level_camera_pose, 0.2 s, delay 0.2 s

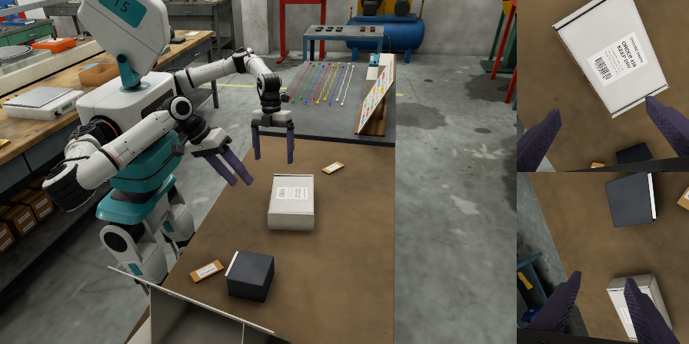R -81 576 858, 53 85 1, -68 42 60, 60. L 18 673 1133, 1 98 -21, 88 -10 -46, 116. Base. Camera 1700, -3 54 84, 100 5 0
R480644465553585501432542560060 L504668533501598479588490454116 B500500500

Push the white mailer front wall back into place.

R471643449551586505447527580060 L502673534503599484577488437116
